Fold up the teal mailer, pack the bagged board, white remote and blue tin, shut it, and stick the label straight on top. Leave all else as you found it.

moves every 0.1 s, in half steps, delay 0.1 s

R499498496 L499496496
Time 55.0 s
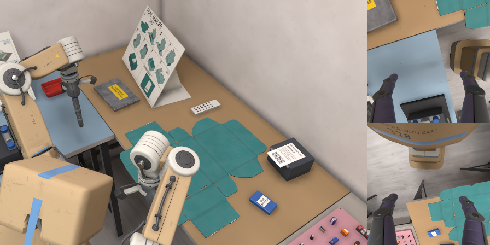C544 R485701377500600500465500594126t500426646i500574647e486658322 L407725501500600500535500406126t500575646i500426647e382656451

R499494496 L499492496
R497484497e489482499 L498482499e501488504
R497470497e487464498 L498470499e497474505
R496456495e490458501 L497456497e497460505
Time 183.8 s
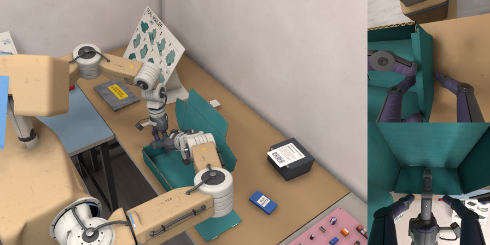C544 R487736476456561566417500444057t500462645i500535648e521676375 L487750479513597479447525581023t500520646i500480647e424669498

R500478494i500499499
R499484496t500499501i500503499
R499490496
Ri500503500
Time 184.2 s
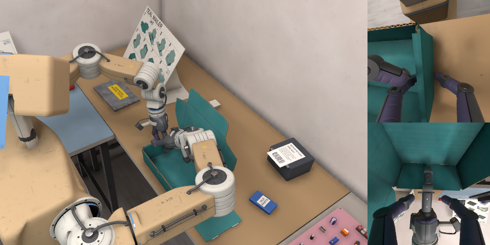C544 R488733476456561566417500445057t500462646i500535647e522674375 L487750479513597479447525581023t500520646i500480647e424669498

R498498499
hold
R499498496
R505494484498502499500
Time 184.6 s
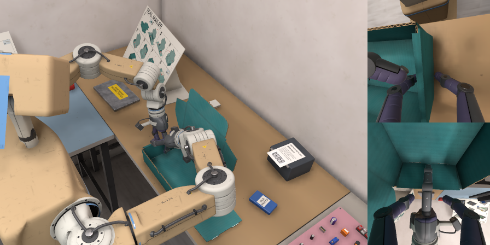C544 R488733476456561566417500444059t500462646i500537647e522674374 L487750479513597479447525581023t500520646i500480647e424669498

R513488469
R525484451497502497500
R533482438495500497500
R539488430495500497500
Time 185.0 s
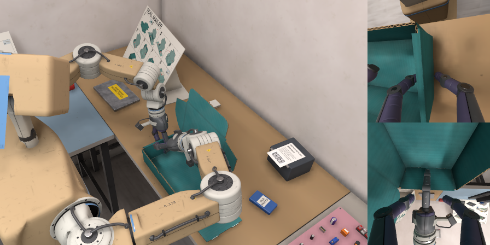C544 R493730467458563565416500446059t500462646i500537647e525670366 L487750479513597479447525581023t500520646i500480647e424669498

R542494426 L498496499t500501500i500498500
R547498421496500499500 L495490497502500501500
R552498415 L493480496505500503500t500501500
R554498410498498499500e508488424 L493470496507498504500
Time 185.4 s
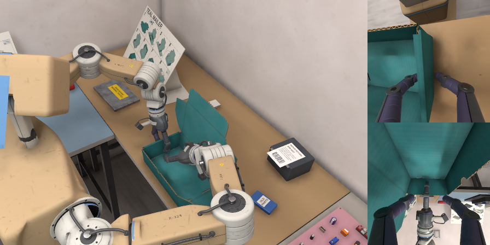C544 R503730450459565564416500446059t500462646i500537647e529669350 L486749479513597481447523582026t500521646i500479647e424667497

R555500408498498499500 L493462496508498506500
R554500410 L491456499498500499500e494472500
R555502412498500499500t500495500i500506500 L492450502486500490500
R551502420t500483500i500518500 L494450506476500482500
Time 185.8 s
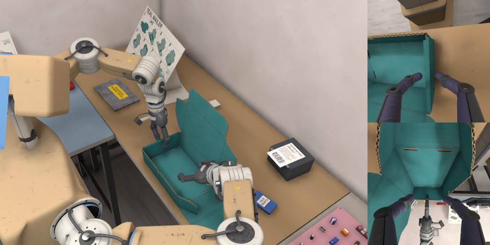C544 R515730431460566563416500446061t500460646i500538647e530667333 L485740479514597480447524581026t500521646i500479647e422662499

R549506422t500478500i500522500 L493452504466500479500t500499500i500502500
R550516424 L496466499459502475500t500496499i500507498
R549524429i500509499 L500478494456500472500t500499500i500501500
R542532439 L505482490451500469500
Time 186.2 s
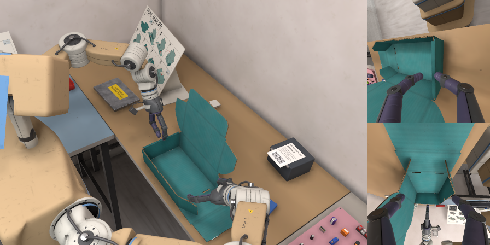C544 R525733417460567563416500446103t500440646i500559647e528668323 L486733478527587459453550573020t500519645i500482646e413664508

R532534453t500498500i500503500 L507480488453500470500
R519540467t500487500i500514500 L503484491469500480500
R511544480t500488500
R505536488 L497496497497500497500
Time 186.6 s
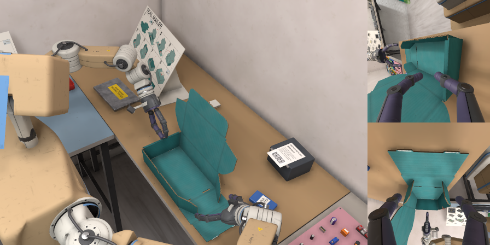C544 R531741408460567563416500446123t500430647i500570647e527671319 L487729476540568439463573557023t500520646i500480647e402675515

R502524493t500498500
R499510498t500499500
hold
L498498501
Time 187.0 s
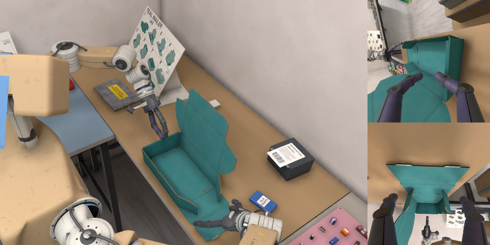C544 R532746407459567562416500446126t500426646i500574647e528673319 L487729475541567438463574556023t500520646i500480647e402676515

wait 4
R496496501
hold
hold
hold
Rt500488493i500511493
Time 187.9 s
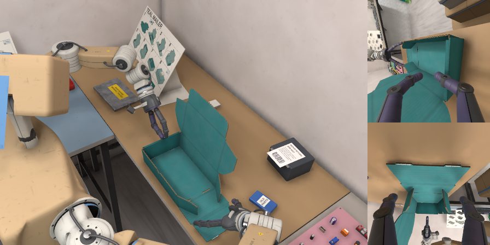C544 R532746407460567563416500446126t500425646i500574647e528673319 L487729476541567438463574556023t500520646i500480647e402676515

Rt500476483i500524485
Rt500475481i500526483
Rt500485487
hold
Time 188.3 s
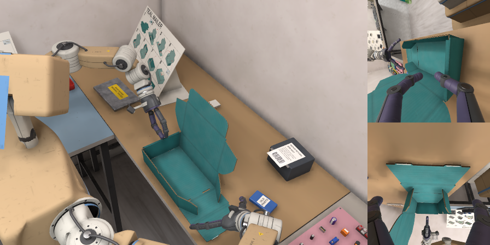C544 R532746407460567562416500446126t500399628i500600631e528673320 L487729476541567438463574556023t500520646i500480647e402676515

hold
hold
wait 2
R490506516 L497504503493500496500
R482514531500498500500 L496510507488502493500
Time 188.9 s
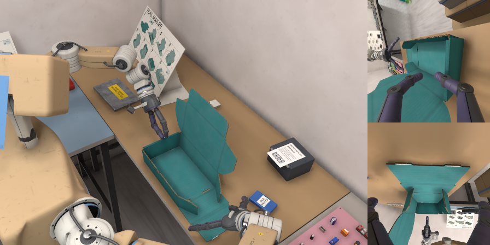C544 R532746407460567563416500446126t500398626i500602629e528673319 L488729476541567438463574556023t500520646i500480647e402676515

R472520546 L495512510489500493500
R468518554e510506547 L495512506
R464510553e510504545 L498510501499500498500
R463502551e508508541 L498508499
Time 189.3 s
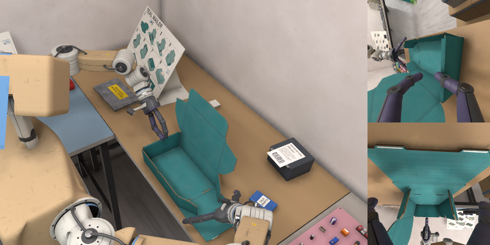C544 R526751417459567562417499445126t500398626i500602629e529676326 L487732477543561434466579551023t500520646i500480647e400680516

R465498548 L497504497
R467498548t500506505i500493504 Lt500502501
R469496543t500512510i500487508 Lt500504502
R473496535t500512510i500487509 Lt500505502
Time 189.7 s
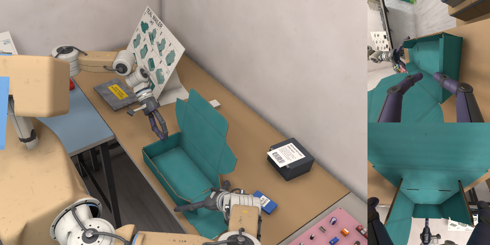C544 R519751428459567562416499445126t500402629i500598632e530677334 L487733477543561434467579552020t500517645i500480647e400681516

R480494525t500502501i500496503 Lt500506502
R484492517t500498498i500499501
R490490514t500506504i500490505 Lt500507502
R493488511
